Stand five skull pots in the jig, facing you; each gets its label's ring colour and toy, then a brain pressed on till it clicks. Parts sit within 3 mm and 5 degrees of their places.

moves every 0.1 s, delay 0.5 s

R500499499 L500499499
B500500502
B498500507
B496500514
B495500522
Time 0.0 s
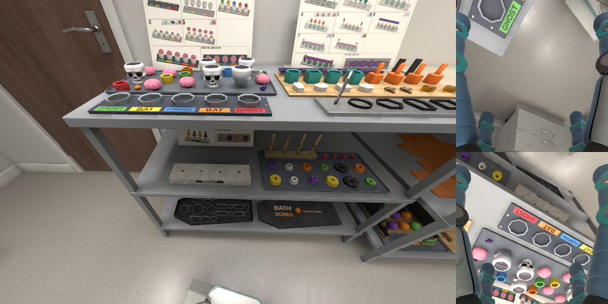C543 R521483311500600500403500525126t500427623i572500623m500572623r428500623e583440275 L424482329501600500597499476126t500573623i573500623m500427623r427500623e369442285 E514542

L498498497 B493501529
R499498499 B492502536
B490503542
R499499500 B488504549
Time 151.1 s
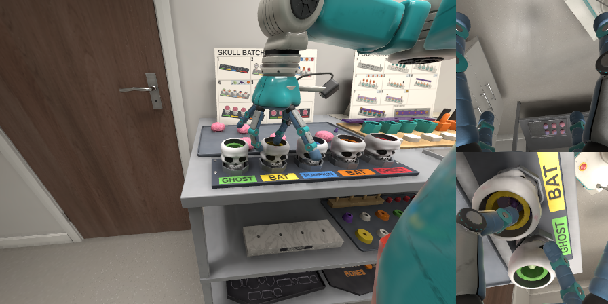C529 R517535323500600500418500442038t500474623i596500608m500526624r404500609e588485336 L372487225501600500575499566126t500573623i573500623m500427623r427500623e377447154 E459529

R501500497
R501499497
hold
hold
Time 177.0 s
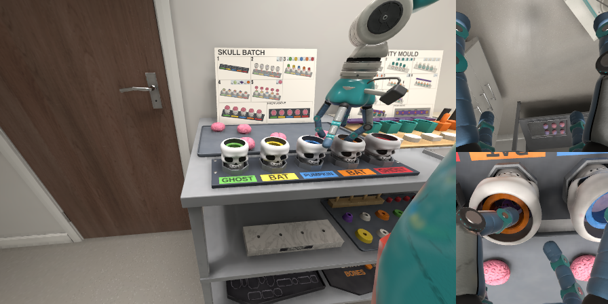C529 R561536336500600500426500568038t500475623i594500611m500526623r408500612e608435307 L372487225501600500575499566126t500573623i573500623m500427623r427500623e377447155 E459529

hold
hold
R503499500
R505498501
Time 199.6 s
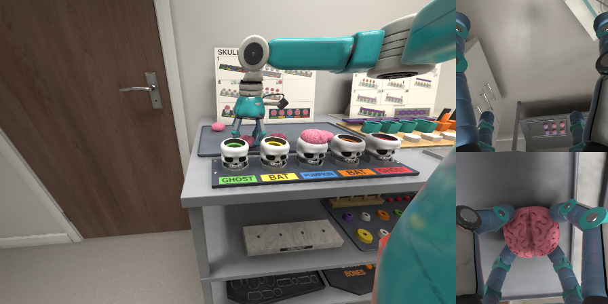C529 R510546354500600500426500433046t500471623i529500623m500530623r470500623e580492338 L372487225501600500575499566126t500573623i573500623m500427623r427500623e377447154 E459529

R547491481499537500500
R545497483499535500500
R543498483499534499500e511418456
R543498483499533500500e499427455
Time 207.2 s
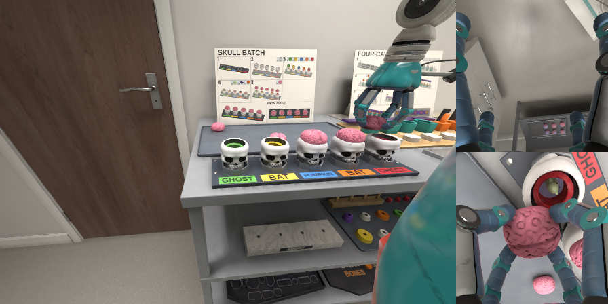C529 R588529339500600500409500460046t500471622i529500623m500530622r471500623e608424292 L372487225501600500575499566126t500573623i573500623m500427623r427500623e377447155 E459529

R500503500
R500507500
R501508500
R501508500501500499500
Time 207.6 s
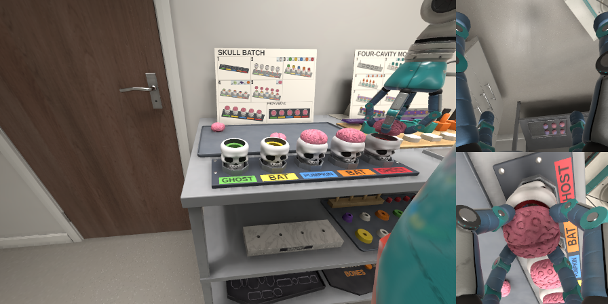C529 R589529334499600500419499442046t500471622i529500623m500530622r471500623e609423288 L372487225501600500575499566126t500573623i573500623m500427623r427500623e377447155 E459529

R500508500
R500507499
R500506500
R500509500
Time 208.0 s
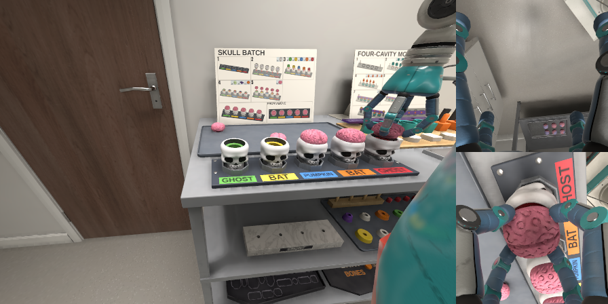C529 R589531334499600499418499442046t500471622i529500623m500530622r471500623e609424290 L372487225501600500575499566126t500573623i573500623m500427623r427500623e377447155 E459529

R500510500
R500510500
hold
hold
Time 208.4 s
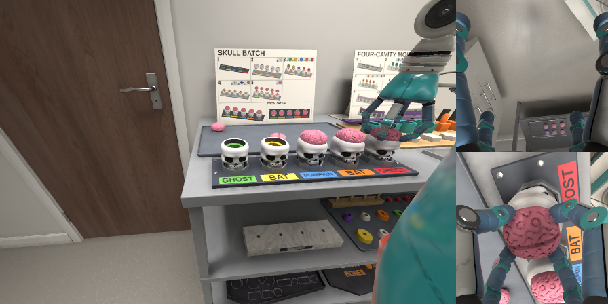C529 R590534334500600501418501442046t500471622i529500623m500529622r471500623e609425292 L372487225501600500575499566126t500573623i573500623m500427623r427500623e377447155 E459529

R500506500
R500503500t500510497i485500495m500486496r514500495
R500502500499500501500t500503499i495500499m500495499r505500499
R500501500t500499500i501500500m500501500r499500500
R500499500t500498500i502500500m500502500r498500500
R500496500t500497500i503500500m500503500r497500500
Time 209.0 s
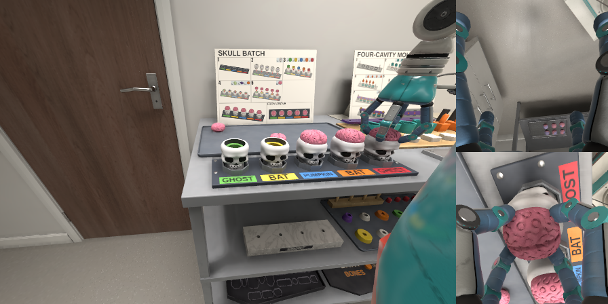C529 R590534335501600501418501442046t500471622i530500622m500529621r471500622e609425293 L372487225501600501575499566126t500573623i573500623m500427623r427500623e377447155 E459529

R500489500t500496500i503500500m500504500r496500500
R498482500t500495500i505500500m500505500r495500500
R491479504t500496501m500504501
R481480511500499500500i503500501r497500501
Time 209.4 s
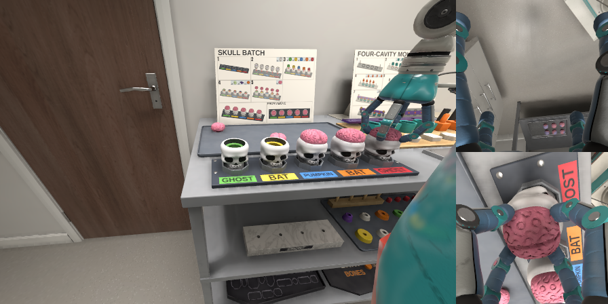C529 R589534334500600500418500442048t500470622i531500622m500531622r470500622e609425292 L372487225501600500575499566126t500573623i573500623m500427623r427500623e377447155 E459529

R467487519500498500500
R454495525500497500500
R447499529500497500500m500501500
R446499530500497500500
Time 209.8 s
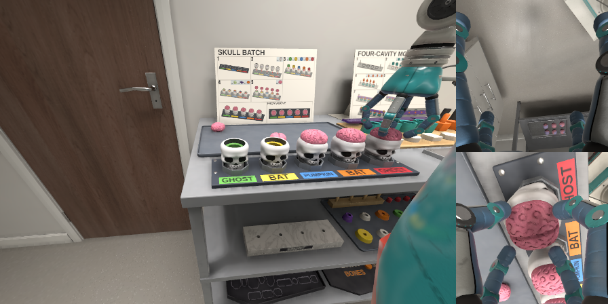C529 R589530334500600500418500442056t500465622i534500622m500535622r466500622e609423289 L372487225501600500575499566126t500573623i573500623m500427623r427500623e377447155 E459529

R445499530500497500500
R444499530501497500500
R445498530501497501500
R445498530500497501500
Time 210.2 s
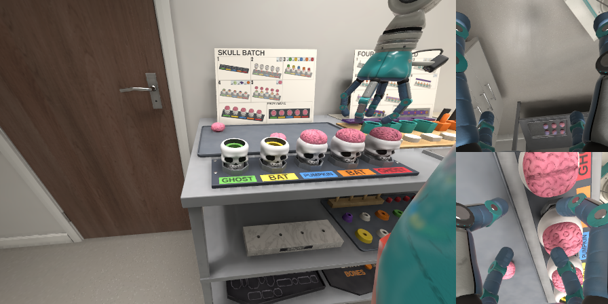C529 R575524342500600500420500440061t500463623i537500623m500537623r463500623e609427296 L372487225501600500575499566126t500573623i573500623m500427623r427500623e377447155 E459529

R444499530500496500500
R444500529501496500500
R444499529501496500500
R444500529501496500500
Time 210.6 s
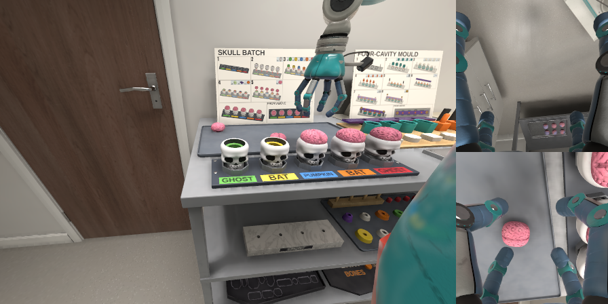C529 R551525356501600500423500436062t500463623i537500623m500538623r463500623e607448317 L372487225501600500575499566126t500573623i573500623m500427623r427500623e377447154 E459529

R444505529500497500500
R445512529500497500500e435511512
R448523527501497500500e436510506
R454531524501497501500e440512500
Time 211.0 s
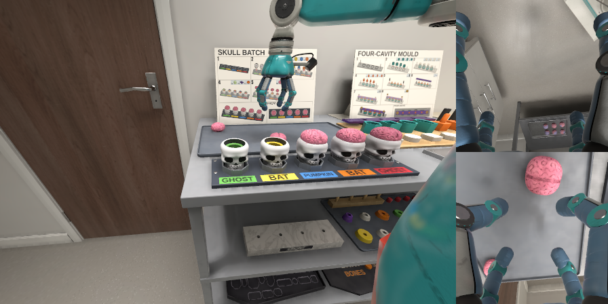C529 R526525369500600500426500433062t500463623i537500623m500538623r463500623e590473335 L372487225501600500575499566126t500573623i573500623m500427623r427500623e377447154 E459529

R466529518501497501500
R480519512
R492508505
R499502501
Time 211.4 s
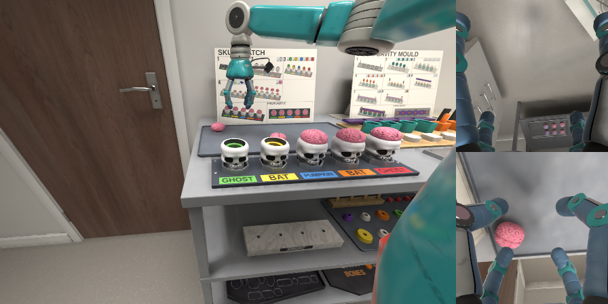C529 R502527382500600499430499429062t500463623i537500623m500538623r463500623e562481344 L372487225501600500575499566126t500573623i573500623m500427623r427500623e377447154 E459529

hold
hold
R501503500
R501508499
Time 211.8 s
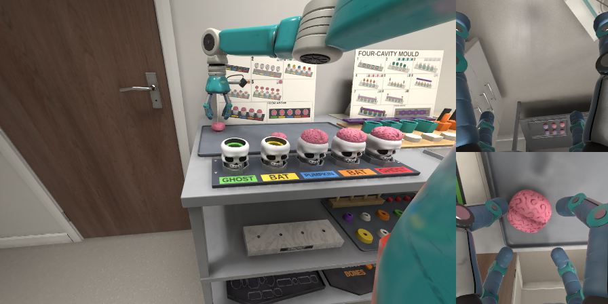C529 R486538390500600499432500426062t500463623i537500623m500538623r463500623e541485343 L372487225501600500575499566126t500573623i573500623m500427623r427500623e377447154 E459529

R502514499
R502518499
R502516500
R502510500t500504500i495500500m500496500r505500500
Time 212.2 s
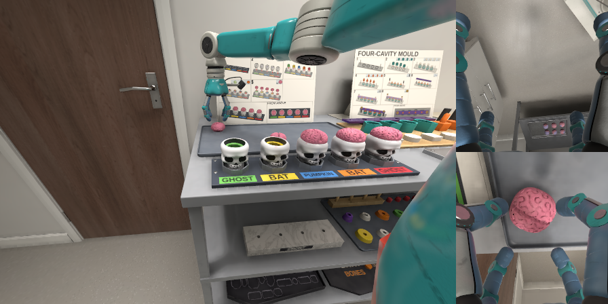C529 R486539391500600500432500426062t500463623i537500623m500538623r463500623e540485343 L372487225501600500575499566126t500573623i573500623m500427623r427500623e377447154 E459529

R501504499t500512500i488500500m500488500r512500500
Rt500512500i488500500r512500500
Rt500511500i488500500m500488500r512500500
Rt500503499i495500498m500496499r505500498
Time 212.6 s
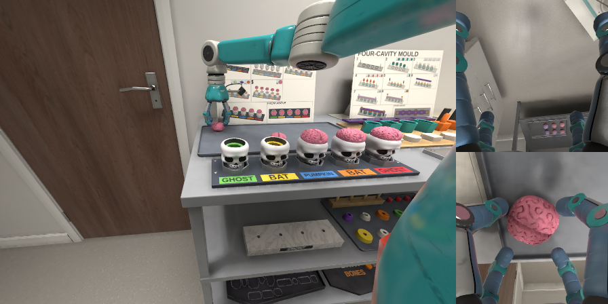C529 R486546391500600500432500426062t500463623i537500623m500538623r463500623e540489342 L372487225501600500575499566126t500573623i573500623m500427623r427500623e377447154 E459529

Rt500508496i487500495m500488496r513500495
Rt500514494i480500491m500481492r520500491
Rt500515494i478500491m500479492r522500491
R501497499m500480492r521500491
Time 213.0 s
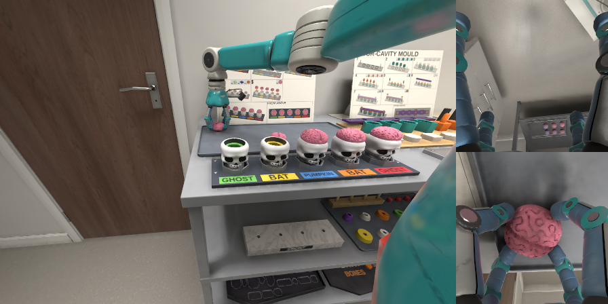C529 R486548391500600500432500426048t500470624i531500624m500532623r469500624e540490342 L372487225501600500575499566126t500573623i573500623m500427623r427500623e377447154 E459529

R501490499
R501480497500499500500
R503465487500497500500
R506456473500494500500
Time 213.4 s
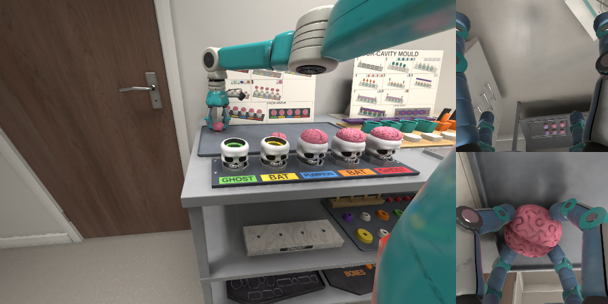C529 R486548391500600500432500426046t500471623i530500624m500531623r470500624e540490342 L372487225501600500575499566126t500573623i573500623m500427623r427500623e377447154 E459529

R510462458500489500500
R512476446500486500500e538492502
R513487438500485500500
R514495435499484500500
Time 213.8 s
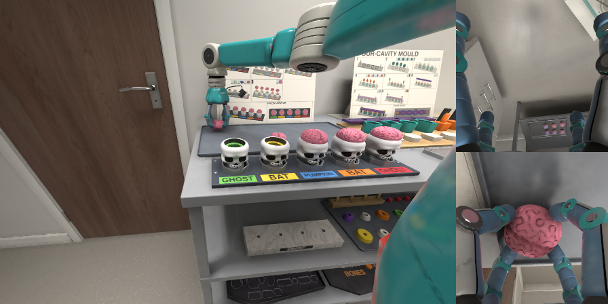C529 R486545390500600500433500426046t500471623i530500623m500530623r471500623e541488342 L372487225501600500575499566126t500573623i573500623m500427623r427500623e377447154 E459529

R514499434499483500500
R514499434499483500500
R513499437499484500500
R512499443499485500500
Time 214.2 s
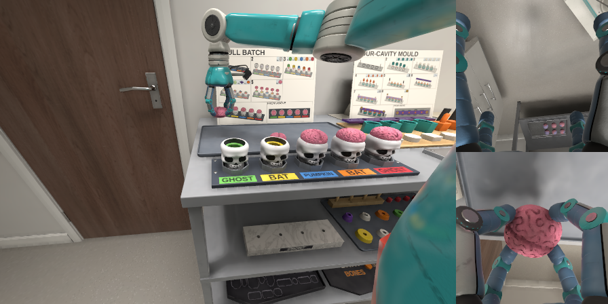C529 R490530374500600501444500417046t500471623i530500623m500530623r471500623e555483344 L372487225501600500575499566126t500573623i573500623m500427623r427500623e377447154 E459529

R508500456499489500500
R505499472499493500500
R503499487
R501499496
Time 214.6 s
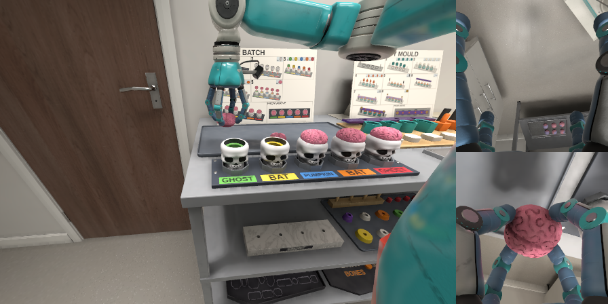C529 R495529346500600501466501406046t500471623i530500623m500530623r471500623e567484343 L372487225501600500575499566126t500573623i573500623m500427623r427500623e377447154 E459529

hold
hold
R500503499
R501507499
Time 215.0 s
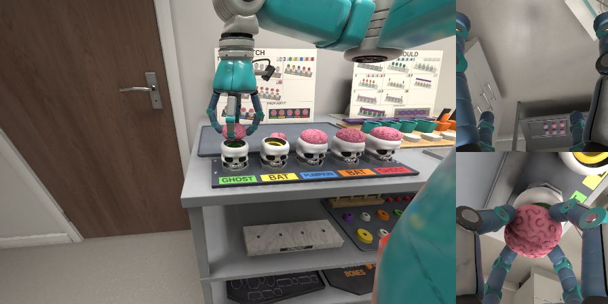C529 R499529327499600500483500401046t500471623i530500623m500530623r471500623e569485343 L372487225501600500575499566126t500573623i573500623m500427623r427500623e377447155 E459529

R501509499
R500508499
R500507499
R501506499
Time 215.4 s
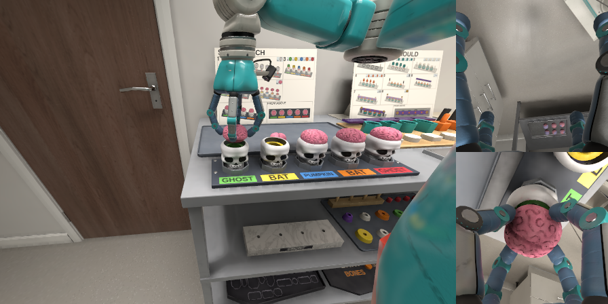C529 R499529326499600500483500401046t500471623i530500623m500530623r471500623e569485342 L372487225501600500575499566126t500573623i573500623m500427623r427500623e377447154 E459529

R501508499
R501510499500500499500
R501511499
R500511499
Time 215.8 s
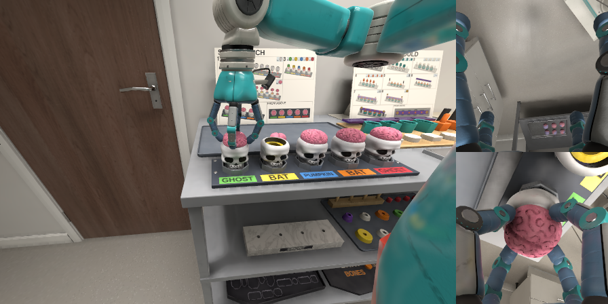C529 R499533326499600500483500401046t500471623i530500623m500530623r471500623e569487342 L372487225501600500575499566126t500573623i573500623m500427623r427500623e377447154 E459529

hold
hold
R501507499
R501505499t500511496i484500495m500486496r515500495
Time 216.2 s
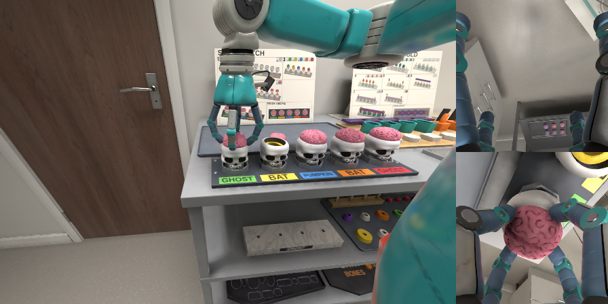C529 R499534326500600501483501401046t500471623i530500623m500530622r471500623e569487342 L372487225501600500575499566126t500573623i573500623m500427623r427500623e377447155 E459529

R501503500t500504499i494500499m500495499r506500499
R501502499t500499500i501500500m500501500r499500500
R501500499t500498500i502500500m500502500r498500500
R501497499t500497500i503500500m500503500r497500500
R501489500t500496500i504500500m500504500r497500500
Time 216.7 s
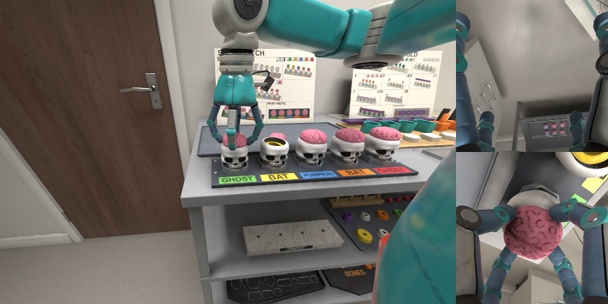C529 R499534326500600501483501401046t500471623i530500623m500530622r471500622e569487342 L372487225501600500575499566126t500573623i573500623m500427623r427500623e377447155 E459529

R502480501t500494500i505500500m500506500r495500500
R508474507500504500500m500503501r495500500
R517473516500508500500m500502501
R530482528500514500500
R540494539500519500500
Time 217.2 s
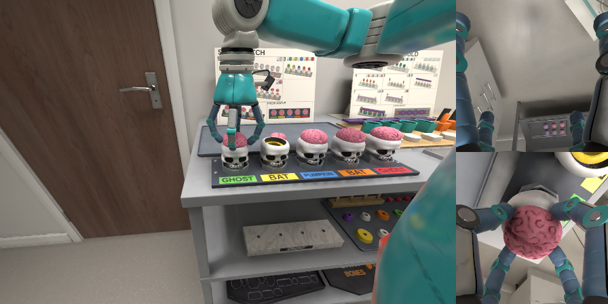C529 R499534325500600500483500401051t500469623i532500623m500533622r468500623e569487342 L372487225501600500575499566126t500573623i573500623m500427623r427500623e377447154 E459529

R546505545500522500500
R547514546500524500500
R545527545500523500500
R541535540500520500500
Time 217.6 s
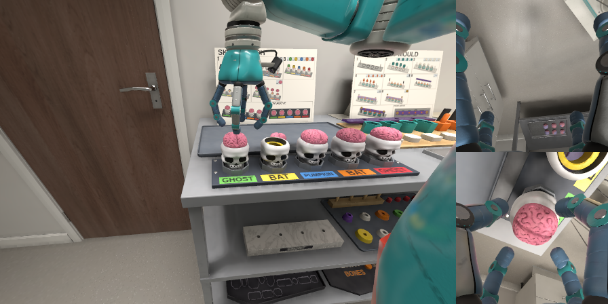C529 R503524329500600500478500403061t500463623i537500623m500537623r463500623e573481342 L372487225501600500575499566126t500573623i573500623m500427623r427500623e377447154 E459529

R532530530500515500500
R520519519501509500500
R509509508501505500500
hold
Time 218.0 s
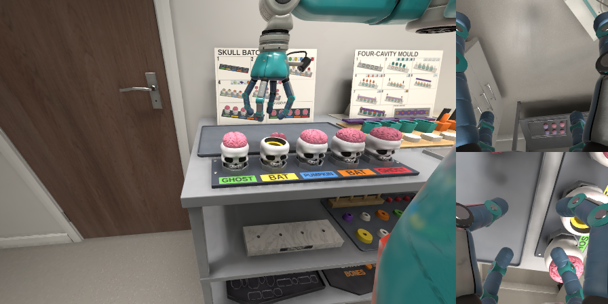C529 R522526348500600500448500415062t500463623i537500623m500537623r463500623e592473334 L372487225501600500575499566126t500573623i573500623m500427623r427500623e377447155 E459529

R500499500
R500499500
R500500499
R501503499500501500500
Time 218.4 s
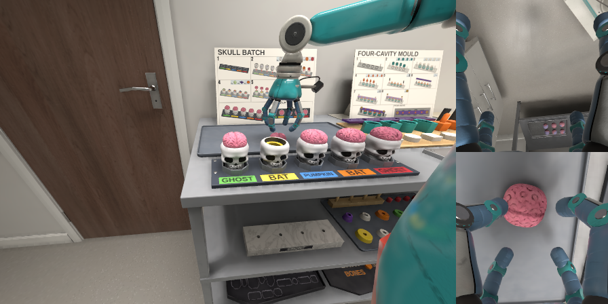C529 R535538361500600500430500429062t500463623i537500623m500537623r463500623e599472330 L372487225501600500575499566126t500573623i573500623m500427623r427500623e377447154 E459529

R501507500500503500500
R501514502500505500500
R501519502500506500500
R501516501500506500500
R501510501500504500500t500504500i496500500m500496500r504500500
